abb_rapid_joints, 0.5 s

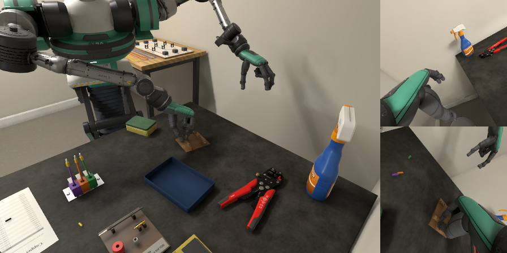R joints 95 4 -108 78 81 -31 -18, 502 183 19, 34 1 -94, -3 100 0, 0, tips 15 36 124, 17 51 124, 6 45 63, -10 43 56, -22 42 51. L joints 38 115 -52 121 40 -25 84, 465 485 133, 29 -2 -96, -89 -38 -26, 84, tips 15 3 125, 24 -97 125, 6 -96 126, -10 -40 66, -22 -40 59. Torso joints 224. Base. Camera 1059 -67 457, -76 36 -54, 43 90 0
T_ROB_R: MoveAbsJ [94.8,4.2,-108.0,78.5,80.8,-30.9,-17.7], vmax, fine, tool0;
T_ROB_R: g_MoveTo 0.0;
T_ROB_R: Set_thumb [15.4,35.9,123.6];
T_ROB_R: Set_index [16.9,51.1,124.3];
T_ROB_R: Set_middle [6.3,45.1,62.8];
T_ROB_R: Set_ring [-9.8,43.0,55.7];
T_ROB_R: Set_little [-22.1,42.1,50.6];
T_ROB_L: MoveAbsJ [38.4,114.8,-52.4,121.0,39.9,-24.8,83.7], vmax, fine, tool0;
T_ROB_L: g_MoveTo 84.5;
T_ROB_L: Set_thumb [14.9,3.0,124.6];
T_ROB_L: Set_index [23.8,-96.5,125.3];
T_ROB_L: Set_middle [6.4,-96.4,125.7];
T_ROB_L: Set_ring [-10.1,-40.0,65.9];
T_ROB_L: Set_little [-21.8,-39.6,59.5];
Set_torso [223.8];
Set_base [0.0,0.0,0.0];

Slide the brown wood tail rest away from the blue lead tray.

T_ROB_R: MoveAbsJ [87.7,-7.3,-100.3,62.4,80.9,-35.8,-25.9], vmax, fine, tool0;
T_ROB_R: g_MoveTo 0.6;
T_ROB_R: Set_thumb [18.7,54.5,116.5];
T_ROB_R: Set_index [18.9,37.1,118.3];
T_ROB_R: Set_middle [6.3,45.1,62.7];
T_ROB_R: Set_ring [-10.0,42.4,55.5];
T_ROB_R: Set_little [-21.8,42.1,50.5];
T_ROB_L: MoveAbsJ [38.4,114.9,-52.4,121.0,40.1,-24.6,83.7], vmax, fine, tool0;
T_ROB_L: g_MoveTo 84.6;
T_ROB_L: Set_thumb [15.0,2.9,124.6];
T_ROB_L: Set_middle [6.4,-96.5,125.7];
T_ROB_L: Set_ring [-10.1,-40.0,66.1];
T_ROB_L: Set_little [-21.6,-39.6,59.5];
Set_base [0.1,0.0,0.0];
